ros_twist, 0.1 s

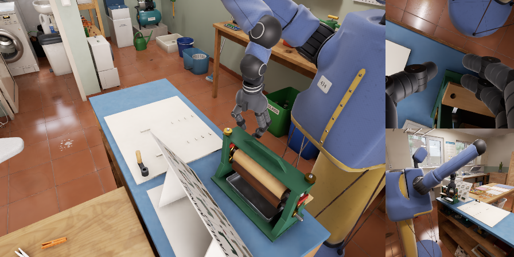R 437 -40 1032, -15 -6 -99, -56 83 3, 32, tips 0 -28 176, 15 26 178, -15 27 178. Base. Camera 830 580 1595, -21 -75 -62, -96 27 0

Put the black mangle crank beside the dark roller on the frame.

twist: {linear: {x: 0.000, y: 0.001, z: -0.025}, angular: {x: 0.00, y: 0.00, z: 0.00}}
gripper: {position: 0.032}
thumb: {thumb_x: 0.000, thumb_y: 0.000, thumb_z: 0.000}
index: {index_x: 0.000, index_y: 0.000, index_z: 0.000}
middle: {middle_x: 0.000, middle_y: 0.000, middle_z: 0.000}
cmd_vel: {linear: {x: 0.000, y: 0.000}, angular: {z: 0.00}}
